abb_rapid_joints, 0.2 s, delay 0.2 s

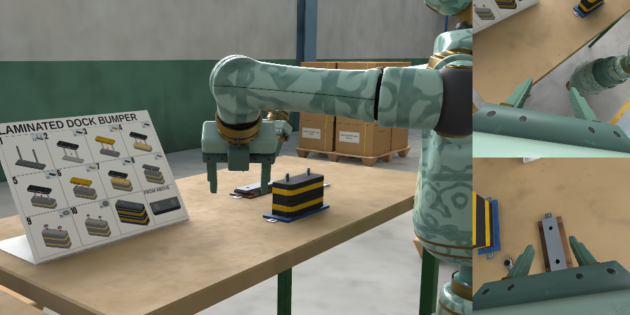R joints 91 39 -95 60 -79 73 -84, 631 -229 101, 15 55 -83, 96 -27 -1, 69. L joints 109 100 -98 97 -89 98 -101, 374 495 193, 23 -52 -82, -91 -41 -1, 72. Torso joints 326. Base. Camera -14 1343 403, 41 -89 -17, -91 -42 0
T_ROB_R: MoveAbsJ [91.2,39.3,-95.1,60.0,-78.6,72.6,-84.1], vmax, fine, tool0;
T_ROB_R: g_MoveTo 69.0;
T_ROB_L: MoveAbsJ [108.8,100.5,-97.5,96.5,-89.1,98.1,-101.3], vmax, fine, tool0;
T_ROB_L: g_MoveTo 72.4;
Set_torso [325.9];
Set_base [0.0,0.0,0.0];

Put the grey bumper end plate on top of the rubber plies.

T_ROB_R: MoveAbsJ [84.3,35.0,-93.9,53.7,-77.5,68.0,-87.6], vmax, fine, tool0;
T_ROB_R: g_MoveTo 64.0;
T_ROB_L: MoveAbsJ [108.8,100.5,-97.6,96.5,-89.0,98.1,-101.3], vmax, fine, tool0;
Set_base [0.0,0.2,0.0];
